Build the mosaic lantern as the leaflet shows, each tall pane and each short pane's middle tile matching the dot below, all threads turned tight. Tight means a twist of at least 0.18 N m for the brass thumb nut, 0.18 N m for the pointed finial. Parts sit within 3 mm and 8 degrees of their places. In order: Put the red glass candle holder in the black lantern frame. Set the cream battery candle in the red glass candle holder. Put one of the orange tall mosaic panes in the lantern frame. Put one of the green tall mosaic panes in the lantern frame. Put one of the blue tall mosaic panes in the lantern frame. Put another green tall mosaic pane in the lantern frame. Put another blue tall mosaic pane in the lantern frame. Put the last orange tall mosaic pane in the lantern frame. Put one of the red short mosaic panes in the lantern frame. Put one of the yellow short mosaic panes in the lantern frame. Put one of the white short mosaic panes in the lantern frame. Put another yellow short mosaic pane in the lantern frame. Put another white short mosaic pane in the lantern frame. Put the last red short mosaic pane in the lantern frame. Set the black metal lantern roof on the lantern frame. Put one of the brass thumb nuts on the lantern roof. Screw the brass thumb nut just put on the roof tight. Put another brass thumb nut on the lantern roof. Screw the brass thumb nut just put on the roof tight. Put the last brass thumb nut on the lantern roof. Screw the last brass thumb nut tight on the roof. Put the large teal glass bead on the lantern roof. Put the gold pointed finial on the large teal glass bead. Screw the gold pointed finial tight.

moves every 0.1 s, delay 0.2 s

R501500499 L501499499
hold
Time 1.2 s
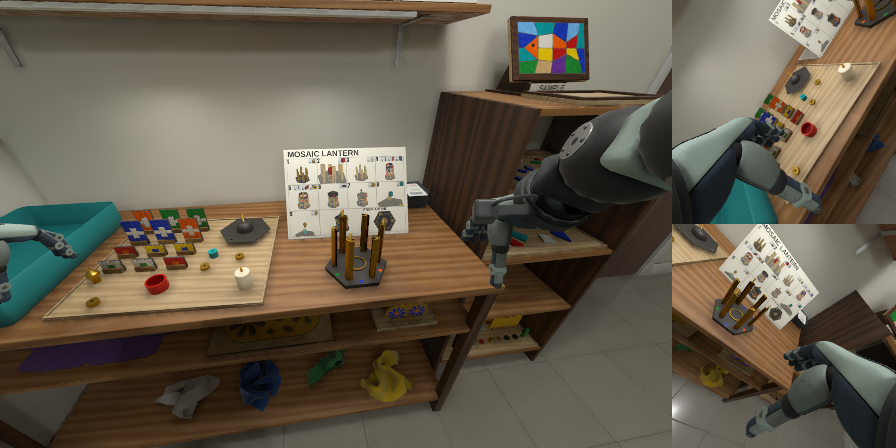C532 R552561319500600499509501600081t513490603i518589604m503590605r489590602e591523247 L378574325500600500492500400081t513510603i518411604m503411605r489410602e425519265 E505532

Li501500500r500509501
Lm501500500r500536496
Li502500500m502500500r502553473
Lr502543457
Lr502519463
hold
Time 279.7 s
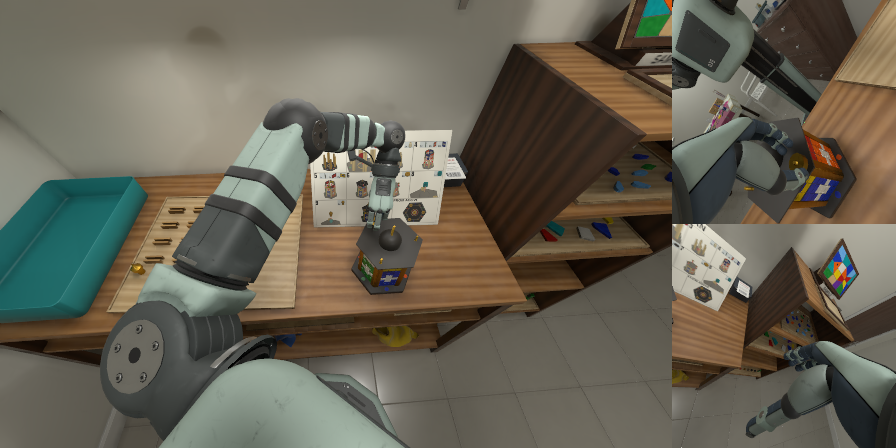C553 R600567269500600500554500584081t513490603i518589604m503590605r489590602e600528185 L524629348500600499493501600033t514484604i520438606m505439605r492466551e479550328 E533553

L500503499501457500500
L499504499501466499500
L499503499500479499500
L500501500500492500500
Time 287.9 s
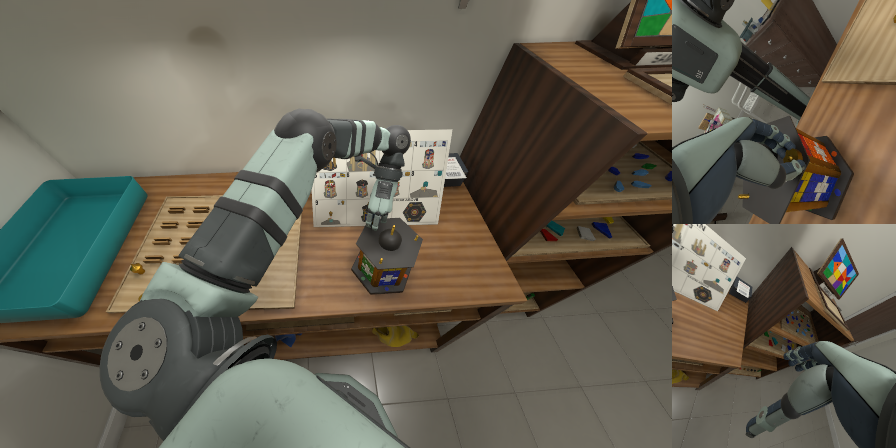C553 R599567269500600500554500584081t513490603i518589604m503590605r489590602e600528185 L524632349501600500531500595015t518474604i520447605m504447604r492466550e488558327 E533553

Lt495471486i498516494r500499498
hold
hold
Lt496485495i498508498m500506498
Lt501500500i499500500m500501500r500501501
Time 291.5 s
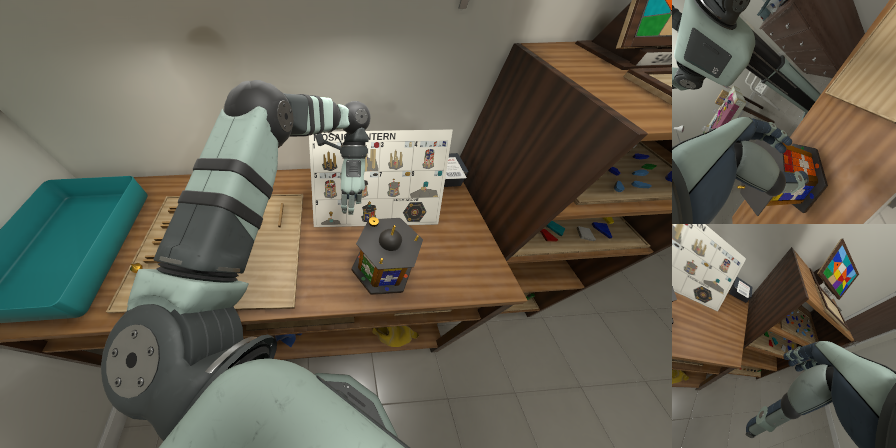C553 R600567269500600500554500584081t513490603i518589604m503590605r489590602e601528185 L501623358501600501490500600038t513486604i520435605m505436606r492466555e468546329 E533553

L450512489500474501500
L454516488499476501500e474487493
L457519488499478500500
L460521488500480500500
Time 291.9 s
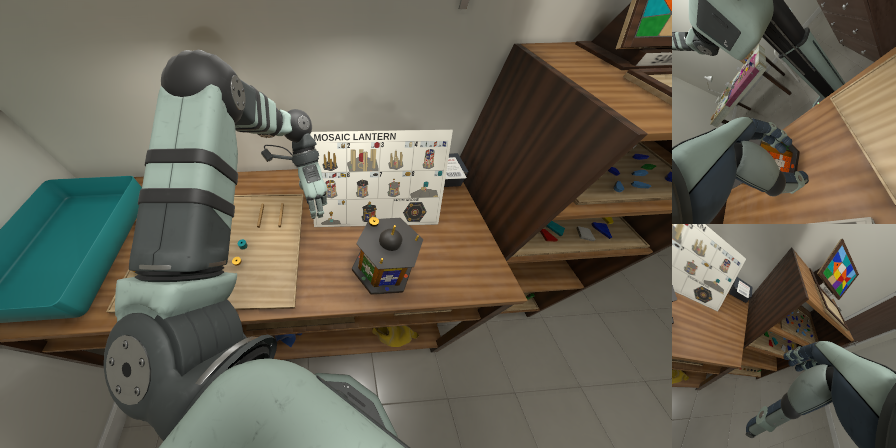C553 R600567269500600500554500584081t513490603i518589604m503590605r489590602e601528186 L479628355501600500451500587038t513486604i520435605m505436606r492466555e455538326 E533553

L460522488500480501500
L461521488500480501500
L461522487500480500500
L461522487500481500500
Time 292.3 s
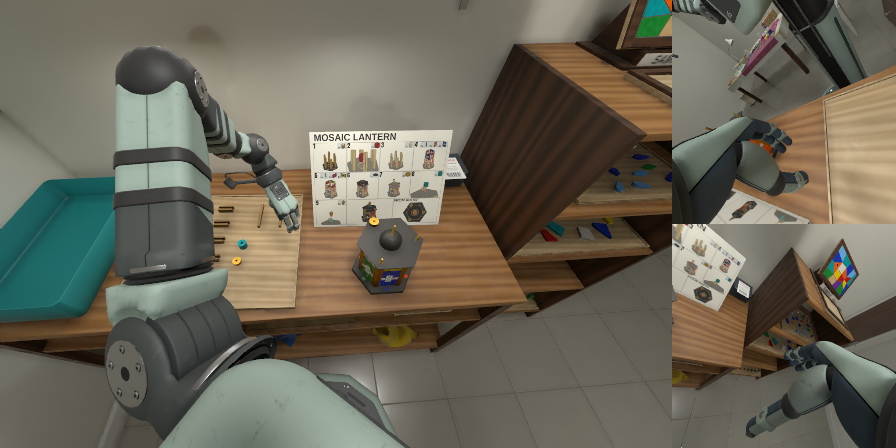C553 R600567269500600500554500584081t513490603i518589604m503590605r489590602e601528185 L461638350500600500426500568038t513486604i520435605m505436606r492466555e444539325 E533553

L461522487500481500500
L461522487500480500500
L461522487500480501500
L461522487500480501500
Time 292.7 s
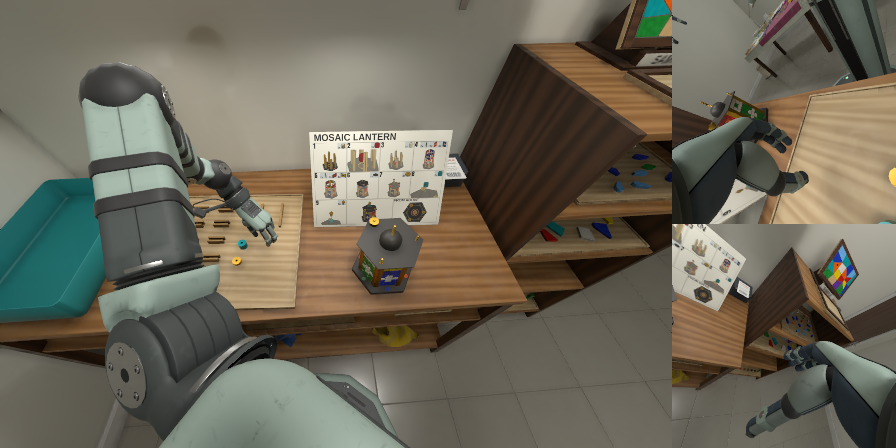C553 R600567269500600500554500584081t513490603i518589604m503590605r489590602e601528186 L444648344501600500409500542038t513486604i520435605m505436606r492466555e431543323 E533553

L463522488501481500500
L471522490501485500500
L479521493500489501500
L489519496500494501500
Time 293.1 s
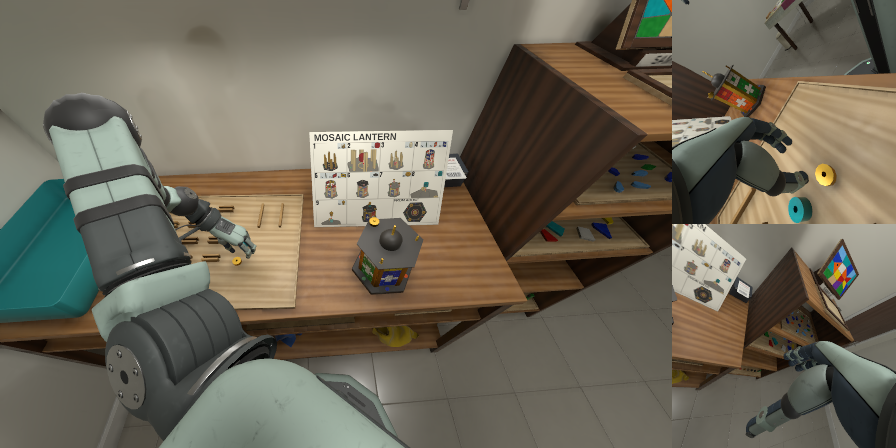C553 R600567269500600500554500584081t513490603i518589604m503590605r489590602e601528186 L428659340500600501401500516038t513486604i520435605m505436606r492466555e419551320 E533553

L497516498
L500508498500500500500
hold
L500499499
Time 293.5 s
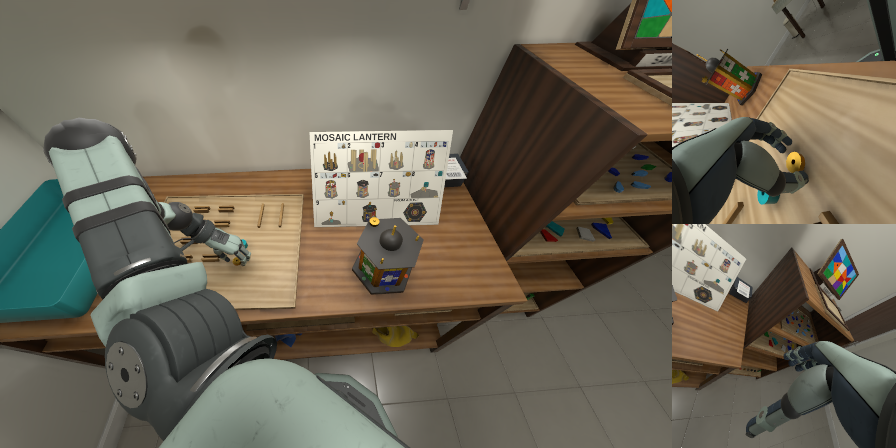C553 R600567269500600500554500584081t513490603i518589604m503590605r489590602e601528186 L425665339500600500401500510038t513486604i520435605m505436606r492466555e415557319 E533553

hold
hold
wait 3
L502499499
hold
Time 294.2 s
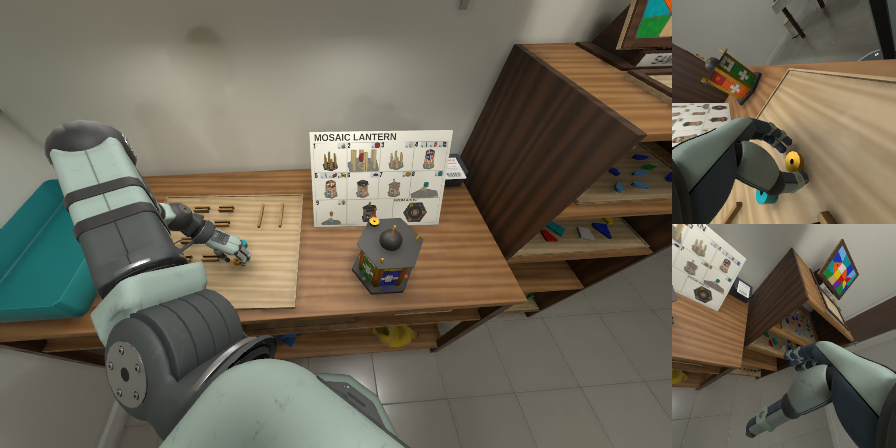C553 R600567269500600500554500584081t513490603i518589604m503590605r489590602e601528186 L425665339500600500401500510038t513486604i520435605m505436606r492466555e415557319 E533553

hold
hold
L499501500t500496500i500503500m500504499
L499503501t500495500i500505500m500506500
Lt500495500
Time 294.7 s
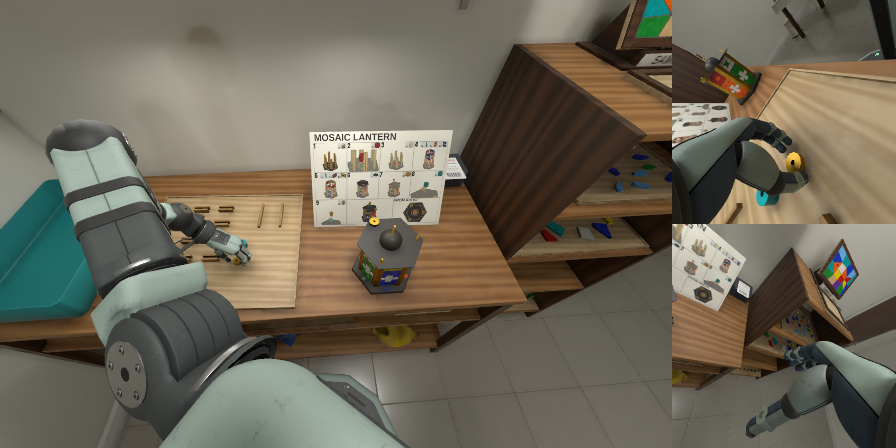C553 R600567269500600500554500584081t513490603i518589604m503590605r489590602e601528186 L426666339500600500401500510037t513486604i520435605m505436606r492466555e415557319 E533553

L500500499t500496500i500505500m500505500
Lt500496500i500505500m500506500
Lt500496500i500505500m500506500
Lt500496500i500505500m500505500
